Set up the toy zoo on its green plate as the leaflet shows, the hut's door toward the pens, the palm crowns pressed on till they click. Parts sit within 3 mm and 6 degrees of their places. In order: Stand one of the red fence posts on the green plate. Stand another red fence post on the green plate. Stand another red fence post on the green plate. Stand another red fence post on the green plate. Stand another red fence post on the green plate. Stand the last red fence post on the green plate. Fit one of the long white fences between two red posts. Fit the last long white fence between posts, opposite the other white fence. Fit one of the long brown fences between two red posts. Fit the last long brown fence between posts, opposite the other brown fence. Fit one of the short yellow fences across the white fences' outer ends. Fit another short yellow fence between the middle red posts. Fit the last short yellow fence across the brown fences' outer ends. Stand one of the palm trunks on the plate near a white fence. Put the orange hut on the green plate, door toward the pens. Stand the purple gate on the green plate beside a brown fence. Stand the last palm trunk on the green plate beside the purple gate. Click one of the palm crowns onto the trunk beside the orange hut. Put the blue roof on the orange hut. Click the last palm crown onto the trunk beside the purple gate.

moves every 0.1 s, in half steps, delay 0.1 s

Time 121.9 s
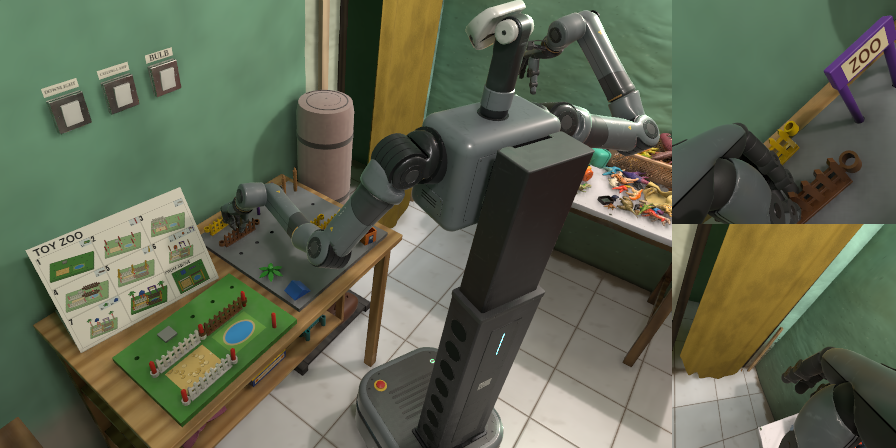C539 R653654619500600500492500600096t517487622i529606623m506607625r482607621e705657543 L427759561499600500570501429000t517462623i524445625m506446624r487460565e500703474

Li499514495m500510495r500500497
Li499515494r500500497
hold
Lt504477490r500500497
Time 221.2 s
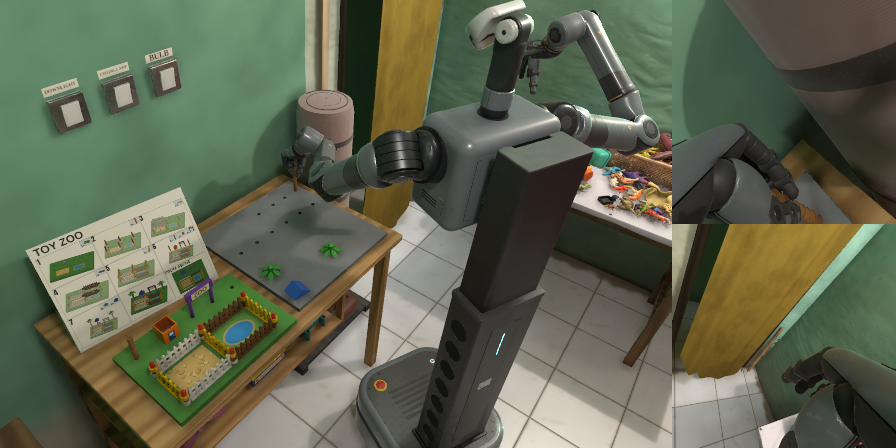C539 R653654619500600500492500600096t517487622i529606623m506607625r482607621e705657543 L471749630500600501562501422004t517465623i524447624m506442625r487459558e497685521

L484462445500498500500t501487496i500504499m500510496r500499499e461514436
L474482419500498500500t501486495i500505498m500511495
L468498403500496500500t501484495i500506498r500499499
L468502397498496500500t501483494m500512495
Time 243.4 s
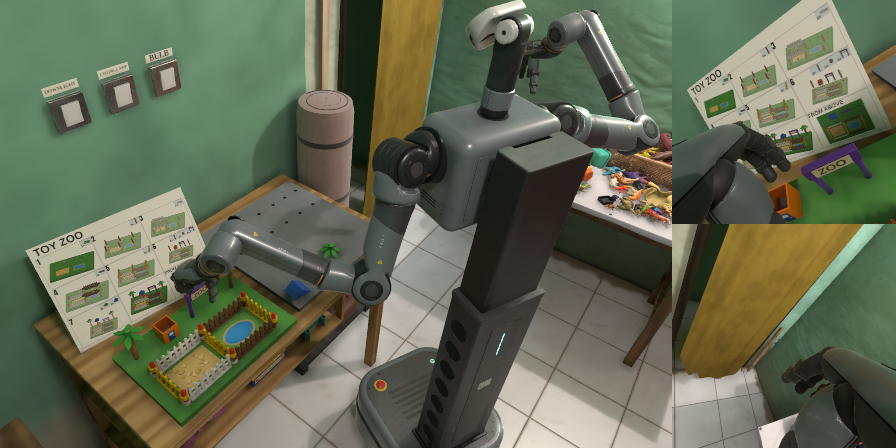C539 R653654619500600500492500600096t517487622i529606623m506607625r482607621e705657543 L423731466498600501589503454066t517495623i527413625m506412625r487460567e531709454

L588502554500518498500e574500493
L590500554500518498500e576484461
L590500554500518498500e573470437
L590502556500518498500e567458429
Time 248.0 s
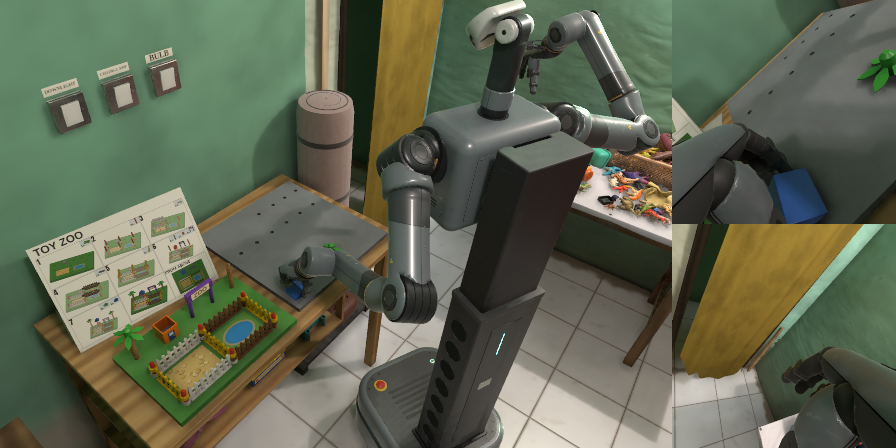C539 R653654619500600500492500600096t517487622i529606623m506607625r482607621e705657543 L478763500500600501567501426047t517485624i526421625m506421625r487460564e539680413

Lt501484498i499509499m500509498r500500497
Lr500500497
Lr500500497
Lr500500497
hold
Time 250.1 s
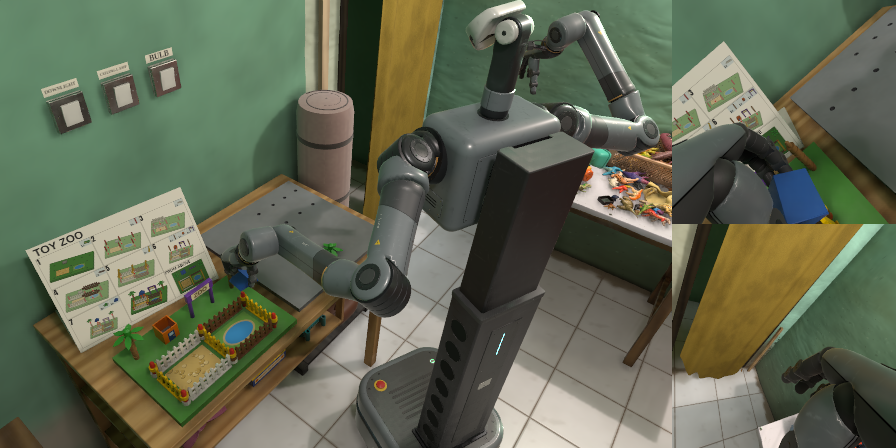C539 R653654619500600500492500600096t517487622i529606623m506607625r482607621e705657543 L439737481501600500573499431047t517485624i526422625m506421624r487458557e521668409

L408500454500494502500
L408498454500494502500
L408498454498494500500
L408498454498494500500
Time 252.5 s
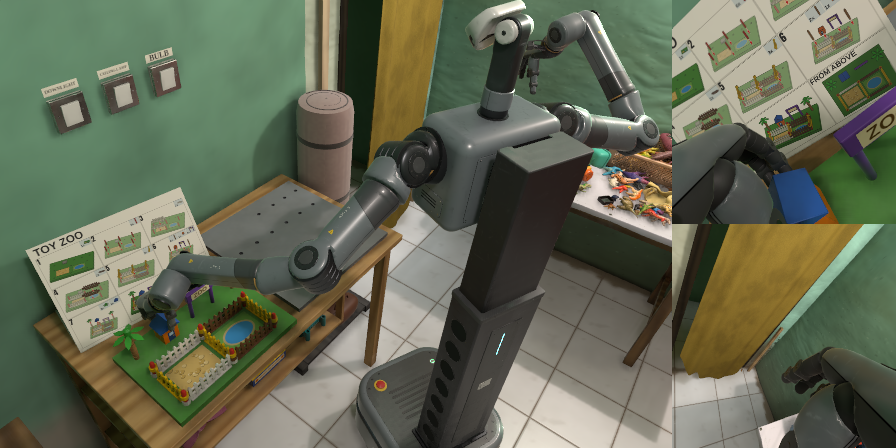C539 R653654619500600500492500600096t517487622i529606623m506607625r482607621e705657543 L393754459500600499578499438047t517485624i526422625m506421624r486457556e492675430

hold
Lt501487498i500506499m500506499
Lt500496500i500502500m500502500
Lt500501500i500499500m500499500
Lt500501500i500499500m500499500
Lt500501500i500498500m500498500
Lt500502500i500497500m500498500
Lt500506500i501494500m500494500r500501502
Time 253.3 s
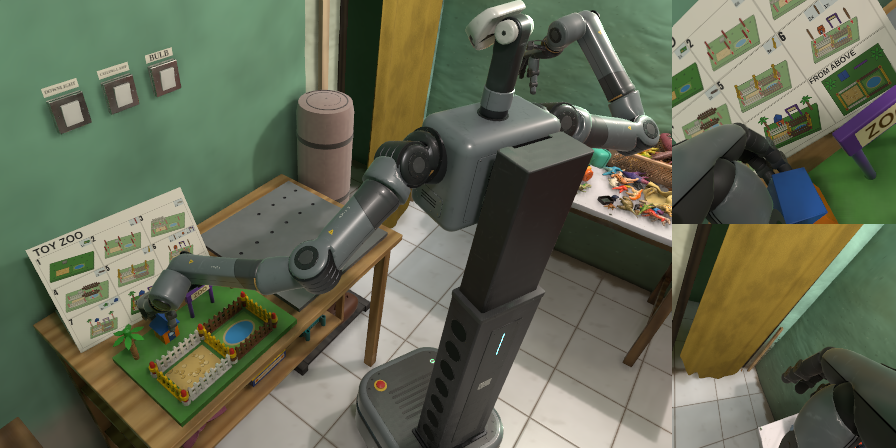C539 R653654619500600500492500600096t517487622i529606623m506607625r482607621e705657543 L393755459500600499578499438053t517488624i527418625m506418625r486457556e492676430

Lr500501505
Lr500501505
Lt500501500m500499500r500501505
L500498500r500501505
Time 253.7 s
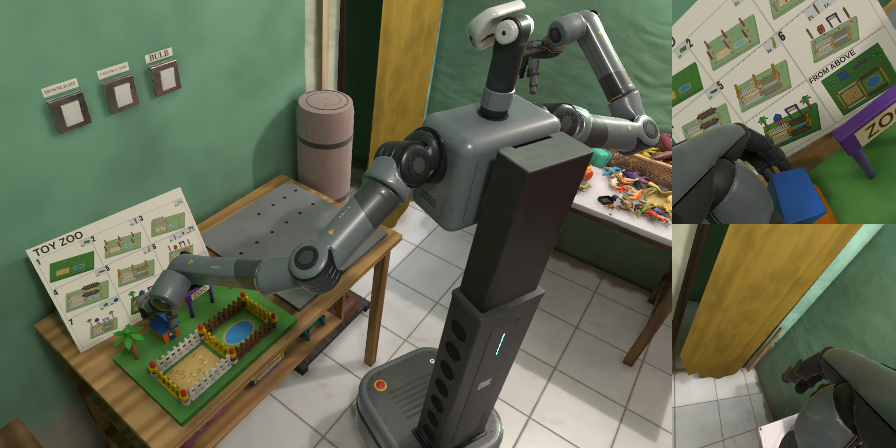C539 R653654619500600500492500600096t517487622i529606623m506607625r482607621e705657543 L393755459500600499578499438062t517493624i527414625m506414625r487458562e492676431

L500492500r500501504
L500486500r500501503
L500476500
L500468500
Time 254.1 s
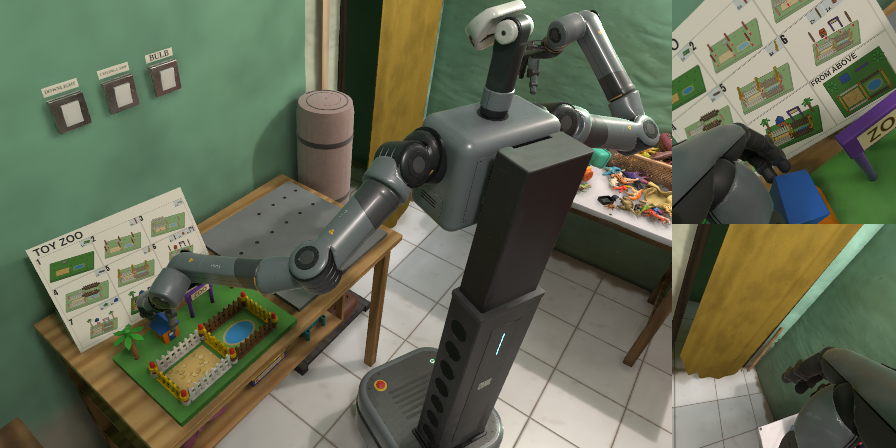C539 R653654619500600500492500600096t517487622i529606623m506607625r482607621e705657543 L393752459500600499578499438062t517493624i527414625m506414625r487460566e493674429

L500472500
L500480500
hold
L500498500
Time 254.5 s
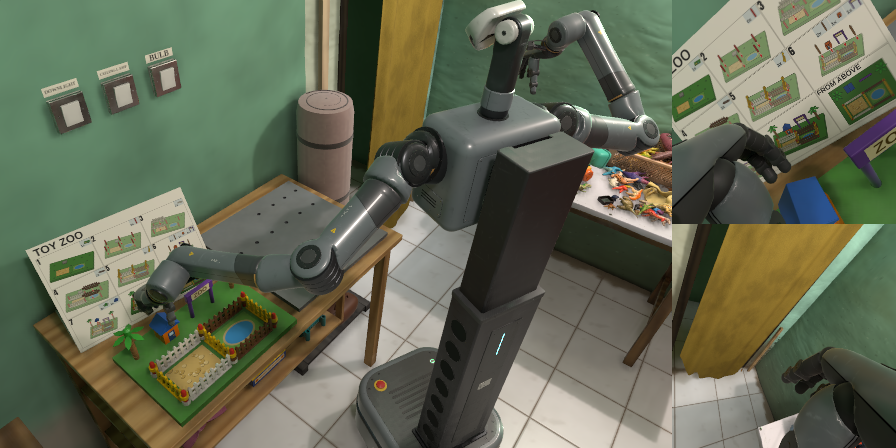C539 R653654619500600500492500600096t517487622i529606623m506607625r482607621e705657543 L393747459500600499578499438062t517493624i527414625m506414625r487460566e493672427

hold
hold
L502488500t500494500i499505500m500506500
L504474504t500489500i499511500m500511500
L517458515t500488500i499512500m500512500
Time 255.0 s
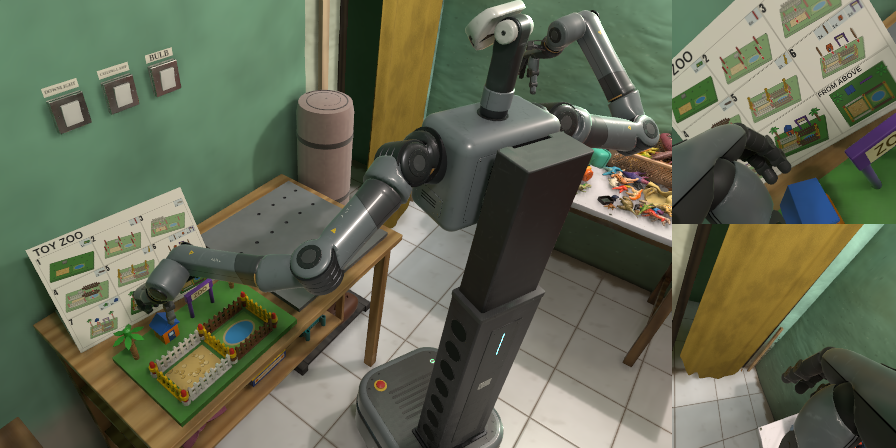C539 R653654619500600500492500600096t517487622i529606623m506607625r482607621e705657543 L393744459500600499578499438052t517488624i527419625m506419625r487460566e494671426

L537452528500502500500t501500500i500501500m500501500e524468463
L558466545500506500500t501496499i500502499m500502499
L573486559500508498500t500500499i500503500m500503500
L579498566502506498500t500496500
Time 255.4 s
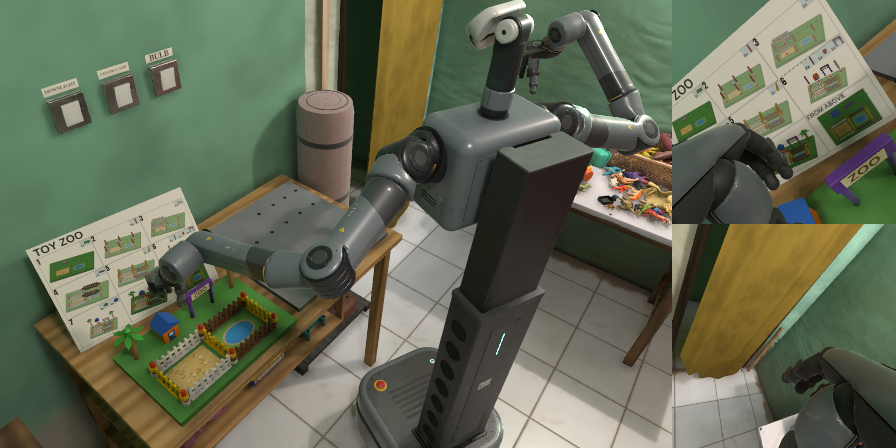C539 R653654619500600500492500600096t517487622i529606623m506607625r482607621e705657543 L407737470500600499576499435039t517482623i526426625m506426624r487460566e501666418

L579500566502506500500t499497500i500504500m500503500
L579502564500508500500t500497501i500502500
L581502564500508498500t500496500i500503500m500503500
L581502566502508498500t500499500i500501500m500501500
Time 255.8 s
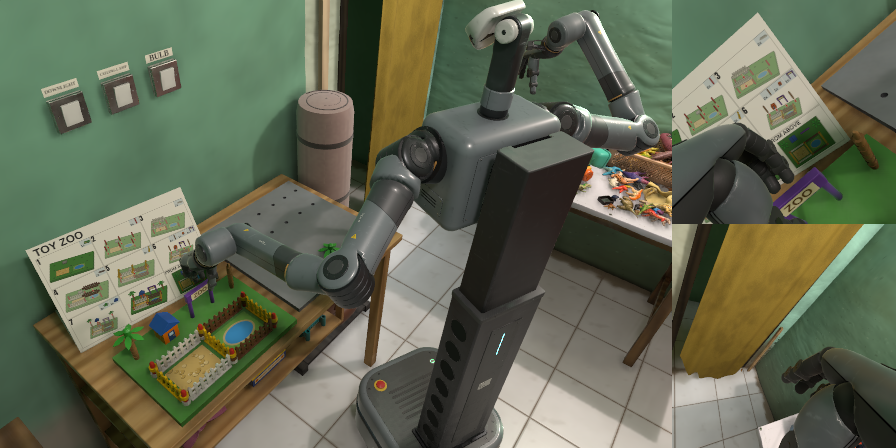C539 R653654619500600500492500600096t517487622i529606623m506607625r482607621e705657543 L423737482500600499573499431033t517478624i526429625m506429624r487460566e509668414

L581502566502508500500
L579500566500506500500i500499500m500499500
L579500566500506498500
L581502566500508498500
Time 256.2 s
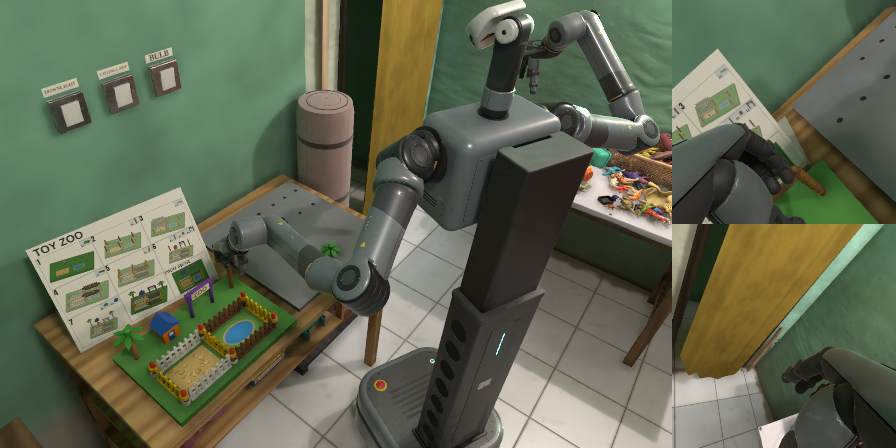C539 R653654619500600500492500600096t517487622i529606623m506607625r482607621e705657543 L441737496500600500569500428033t517478623i526429625m506429624r487460566e516673414

L581502564500508498500
L579500564500508500500
L579500566502506500500
L581500566502506498500
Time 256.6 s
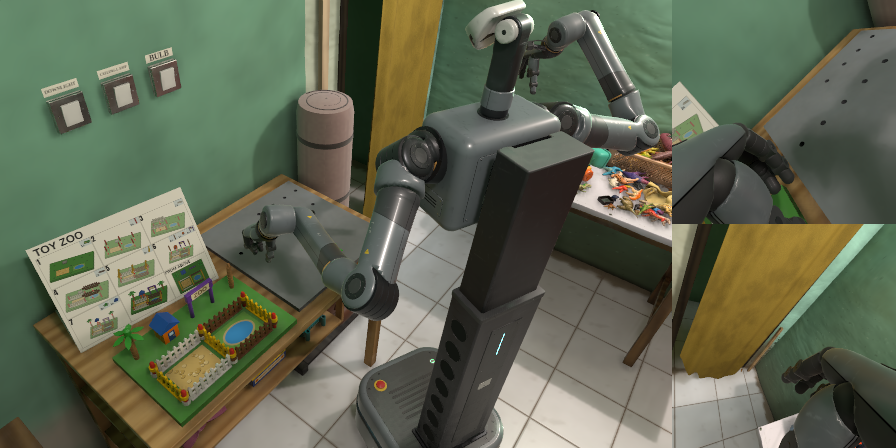C539 R653654619500600500492500600096t517487622i529606623m506607625r482607621e705657543 L458737510500600500565500424033t517478623i526429625m506429624r487460566e521680416

L581500566500508498500
L581500566500508500500
L579502566500508500500
L579502564500508500500
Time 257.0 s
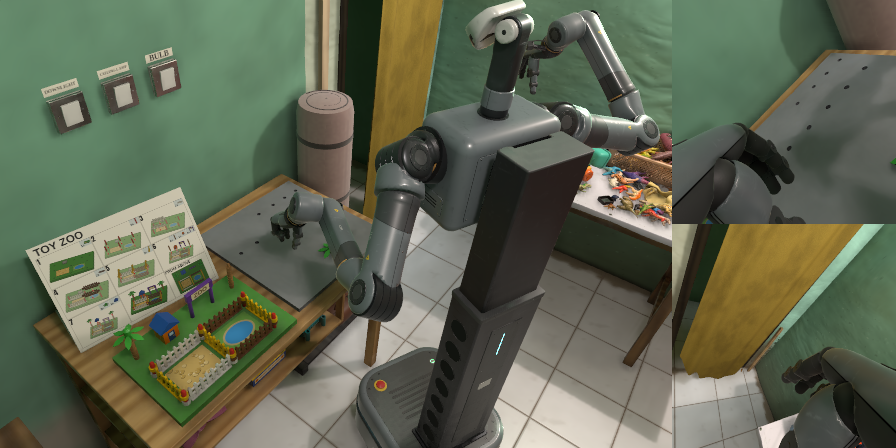C539 R653654619500600500492500600096t517487622i529606623m506607625r482607621e705657543 L476737524500600500561500421033t517478623i526429625m506429624r487460566e524688422

L581500566502508498500
L581500566502506498500
L579504564500506500500e500538542
L572522557500506500500
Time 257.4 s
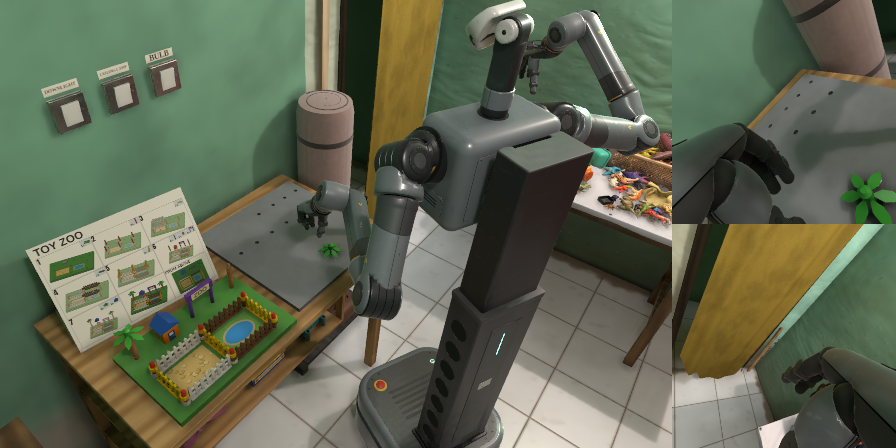C539 R653654619500600500492500600096t517487622i529606623m506607625r482607621e705657543 L494737538500600501557500418033t517478623i526429625m506429624r487460566e525696430

L560546549500506500500
L537566530
L514574511
L502560500
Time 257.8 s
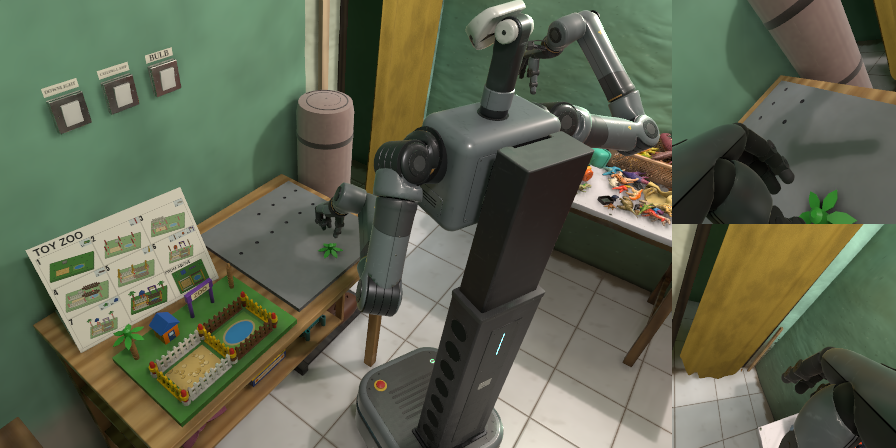C539 R653654619500600500492500600096t517487622i529606623m506607625r482607621e705657543 L503750545500600500555500417033t517478623i526429625m506428624r487460566e528701436

L500536498
L500518498
hold
hold
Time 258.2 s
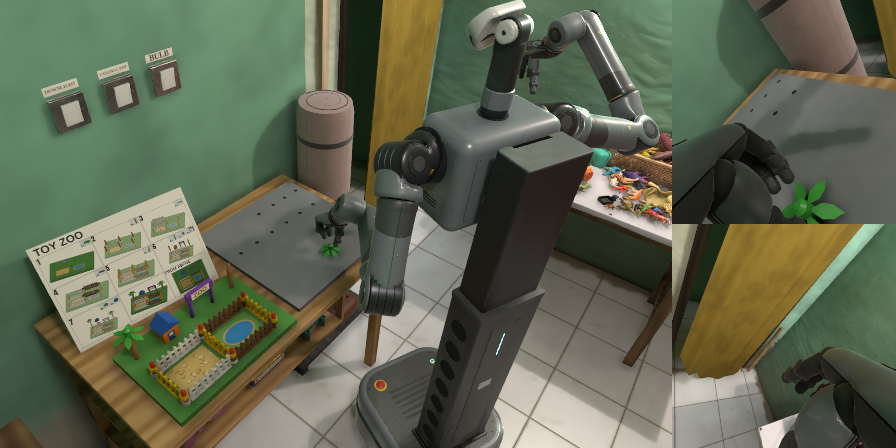C539 R653654619500600500492500600096t517487622i529606623m506607625r482607621e705657543 L503755545500600501555500417033t517478623i526429625m506428624r487460566e529701436

hold
L498512502t500498500i500502500m500502500
L498526504502500498500t500497500i500501500m500501500
L498532504t500492499i500504499m500503499r500500498
L498528502t500499500i500501500m500501500r500500501
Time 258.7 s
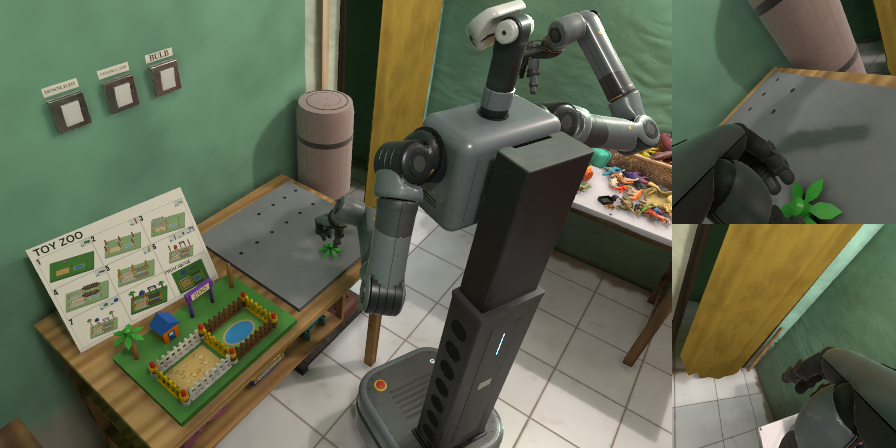C539 R653654619500600500492500600096t517487622i529606623m506607625r482607621e705657543 L503759546501600501555501417028t517475623i526430624m506430624r487460566e530702437

L500516500t500495499i500503499m500503499r500500499
L502506500t500502501i500499501m500500501r500500501
hold
Lt500503501
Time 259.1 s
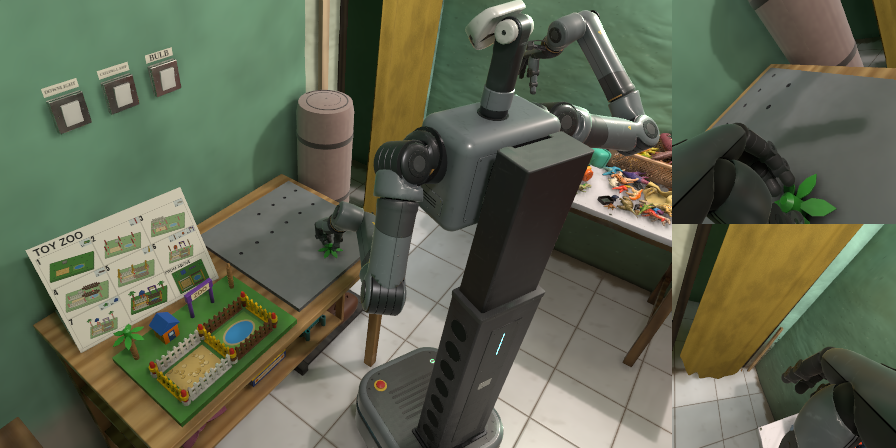C539 R653654619500600500492500600096t517487622i529606623m506607625r482607621e705657543 L503761546501600501555501417025t517473623i525431625m506431624r487460566e530702437

Lt500498500i500503500m500503500
Lt500494500i499506500m500506500
Li499506500
Lt500495500i499506500m500505500
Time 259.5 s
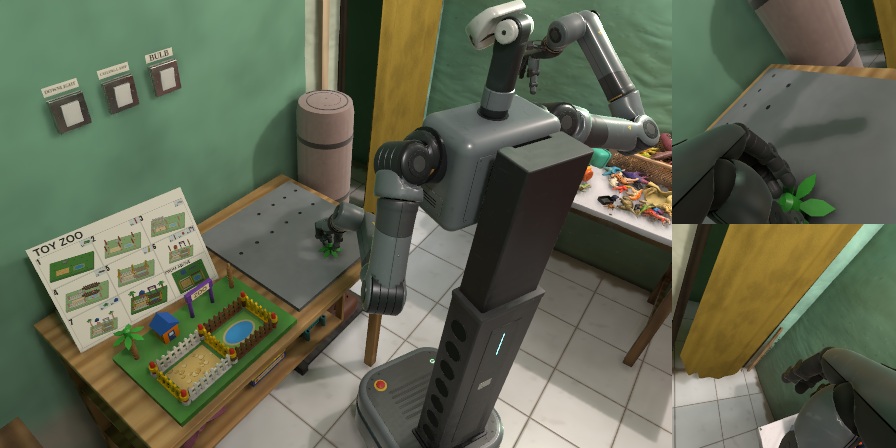C539 R653654619500600500492500600096t517487622i529606623m506607625r482607621e705657543 L503761546501600502555501417017t517470624i525436625m506436625r487460566e530702437

Lt500495500i499507500m500506500
Lt500495500i499507500m500506500
Lt500500499i499507500m500501500
Lt501488496i499507497m500505497r500500499
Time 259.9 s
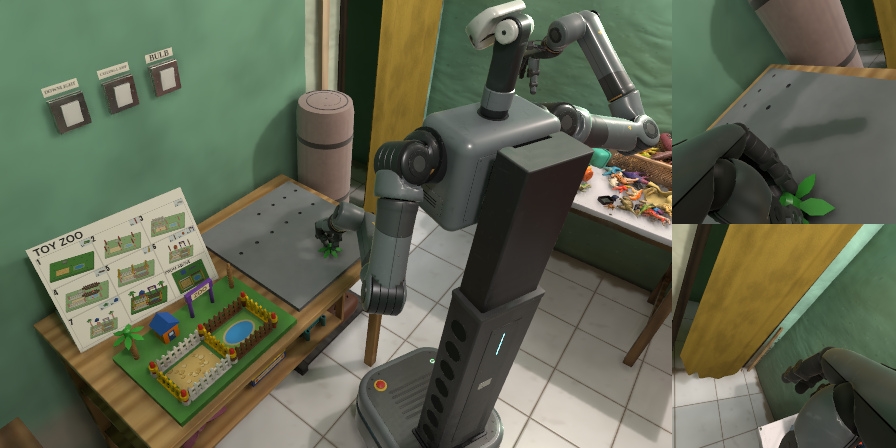C539 R653654619500600500492500600096t517487622i529606623m506607625r482607621e705657543 L503761546501600502555501417011t517469624i524442626m506440626r487460566e530702437

Lt503475490i499511494m500511494r500500497
Lt504472489i499511494m500511494
Lt503476491i499510496m500510495r500500497
Lt503478492i499511496r500500497
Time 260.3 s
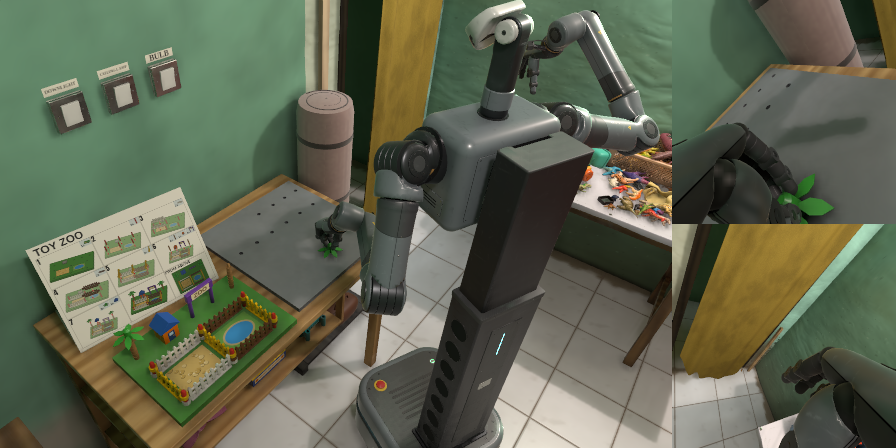C539 R653654619500600500492500600096t517487622i529606623m506607625r482607621e705657543 L503761546501600502555501417008t517466623i524442624m506440624r487460563e530702437

Lr500500497
Lm500511495r500500497
hold
L498498500r500499497
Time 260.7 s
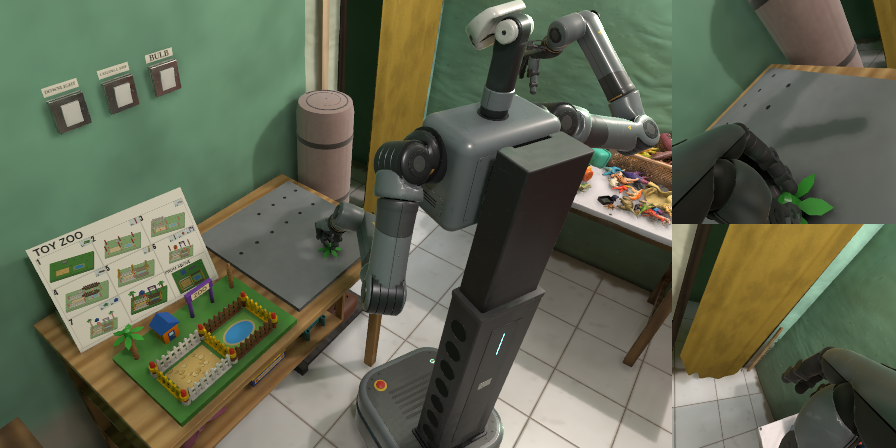C539 R653654619500600500492500600096t517487622i529606623m506607625r482607621e705657543 L503761546501600502555501417008t517466623i524442625m506440624r487460560e530702437

L500486500
L500470500
L500444500r500499499
L500420500
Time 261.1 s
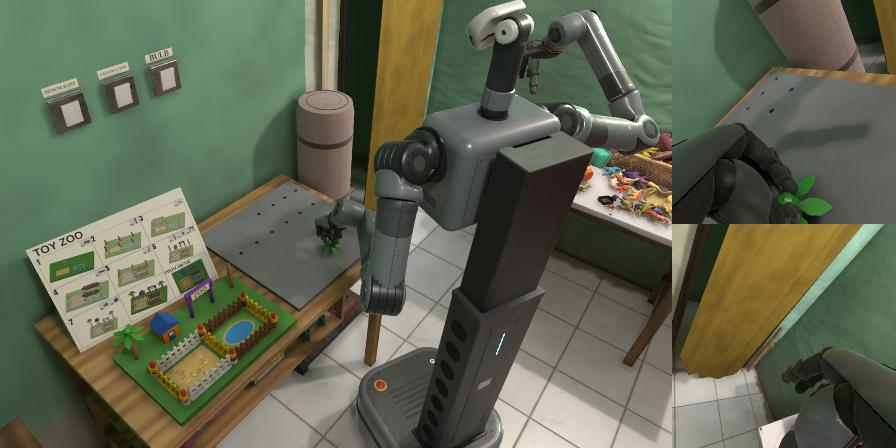C539 R653654619500600500492500600096t517487622i529606623m506607625r482607621e705657543 L503752546501600502555501417008t517466623i524442625m506440624r487458557e530701436

L496404498e478494495
L486402493498496500500t503475490i499513495m500512494r500499499e476496497
L459424476498486502500t504472488i499515494m500514493
L432454459500478502500t504469486i499516493m500515492
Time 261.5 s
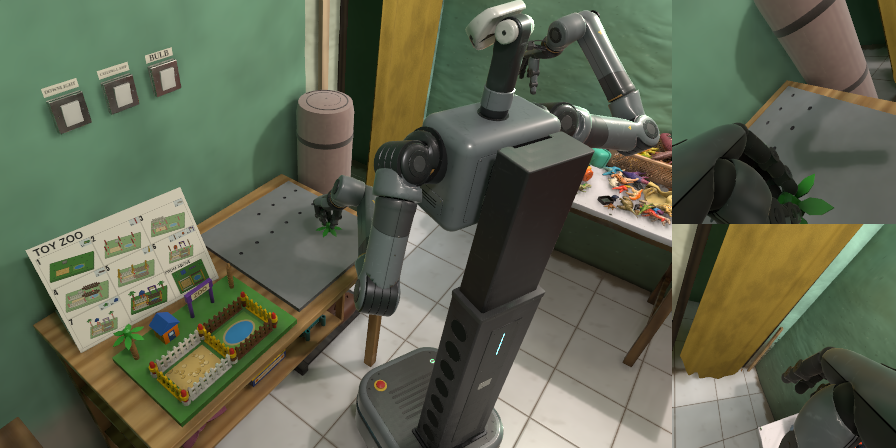C539 R653654619500600500492500600096t517487622i529606623m506607625r482607621e705657543 L498735544500600501559501419008t517465623i524442624m506440624r486457556e526700435

L416478450500472500500
L408494446500470500500t504473488i499514494m500514493
L406502444500470502500t504470486i499516493m500516492
L406504444500470502500
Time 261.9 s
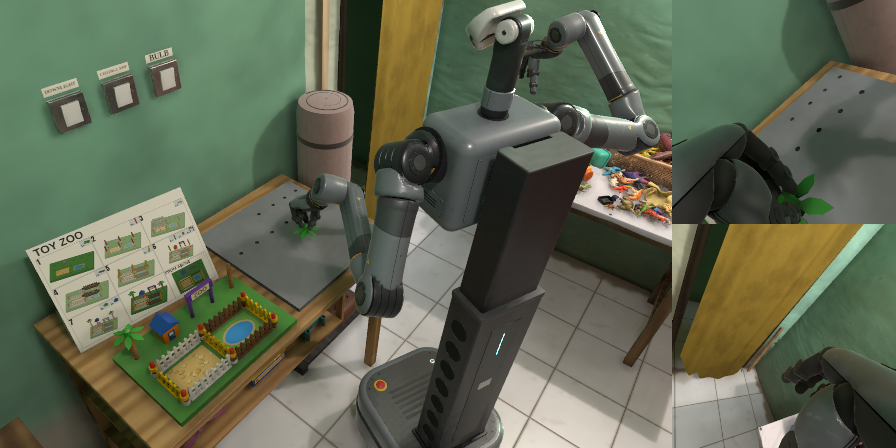C539 R653654619500600500492500600096t517487622i529606623m506607625r482607621e705657543 L479733532500600502575501434007t517465623i524442624m506440624r486457556e528698432

L408502444500468502500
L408500444500468502500e494498500
L408500446500470504500e488500503
L406502446500470504500t504473488i499514494m500514493e486504507
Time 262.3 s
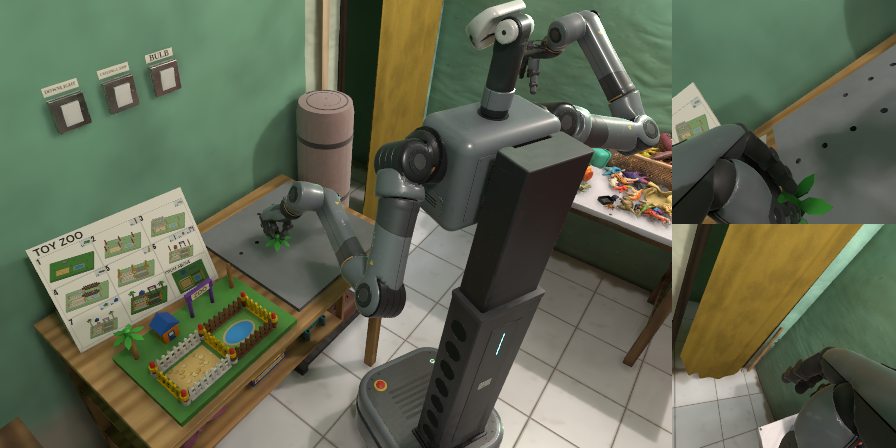C539 R653654619500600500492500600096t517487622i529606623m506607625r482607621e705657543 L459733520499600502588502453007t517465623i524442624m506440624r486457556e527697431

L406502446500468502500t504472487i499515494m500515493
L408500446500470502500t504470486i499516493m500516492
L416500448500472502500
L424500455498474502500
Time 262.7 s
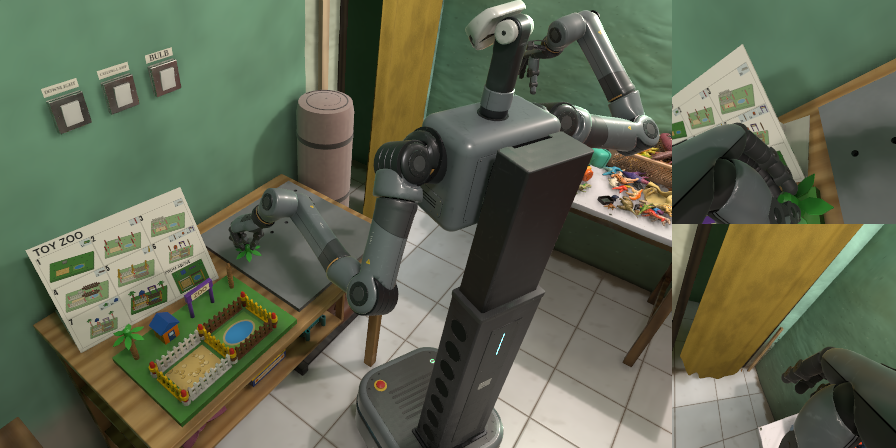C539 R653654619500600500492500600096t517487622i529606623m506607625r482607621e705657543 L437734507498600501597503476007t517465623i524442624m506440624r486457556e523699435

L443500467498482502500
L465500478500488502500
L486500489t504473488i499515494m500515493
L498500498t503479492i499511496m500512495
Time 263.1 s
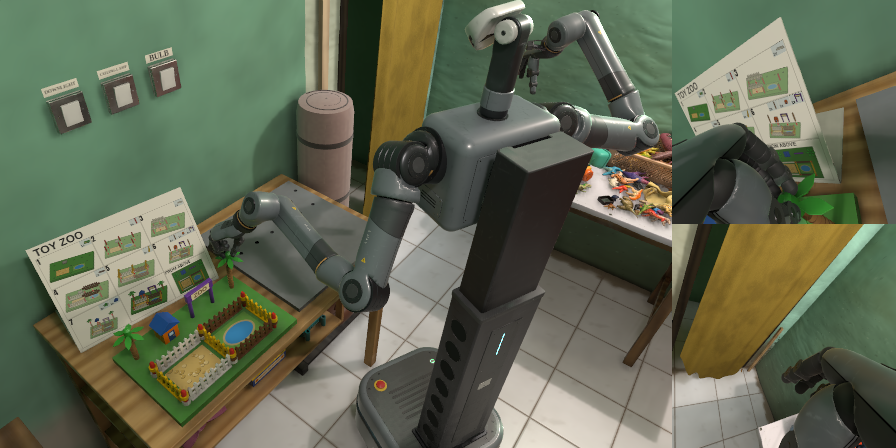C539 R653654619500600500492500600096t517487622i529606623m506607625r482607621e705657543 L430734504497600501599503484007t517465623i524442624m506440624r486457556e520700437

hold
hold
L500508502500500502500m500512494
L498514504
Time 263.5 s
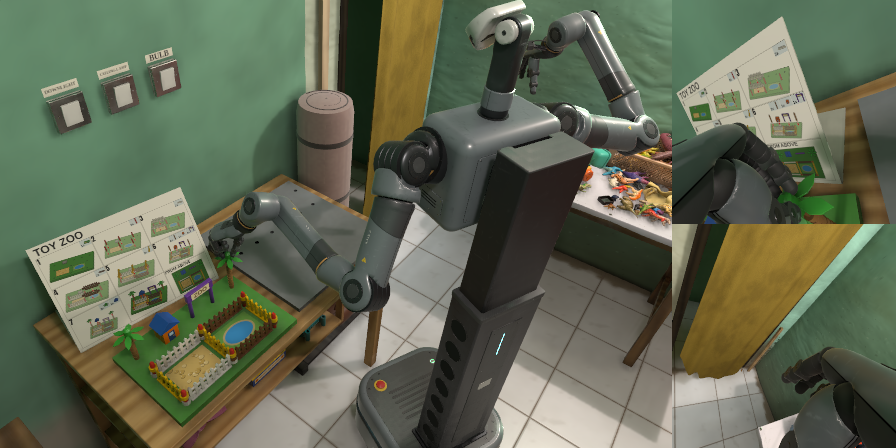C539 R653654619500600500492500600096t517487622i529606623m506607625r482607621e705657543 L430735504496600501599504484008t517465623i524442625m506440625r486457556e520700437

L498518502500500502500
L500518500
L500518498
L500514498e500498496
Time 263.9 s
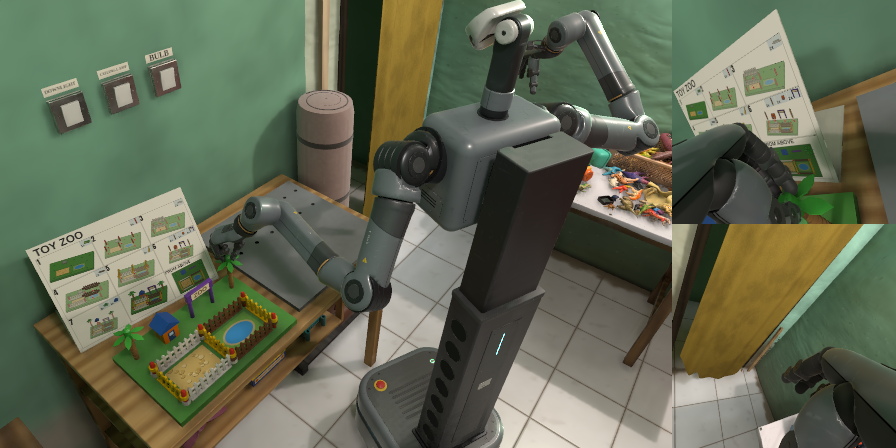C539 R653654619500600500492500600096t517487622i529606623m506607625r482607621e705657543 L430738504495600501599505484008t517465623i524442625m506440624r486457556e521700438

Le500496496
L500502500
hold
hold
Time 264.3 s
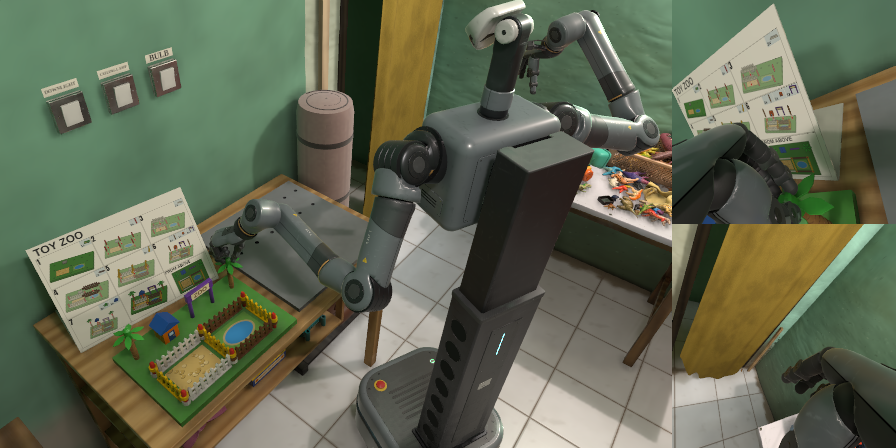C539 R653654619500600500492500600096t517487622i529606623m506607625r482607621e705657543 L430740504495600501599505484008t517465623i524442625m506440624r486457556e521700437

L500502500
L500504500
L500508500502500500500
L500512500
L500514498t503476490i499513495m500513494
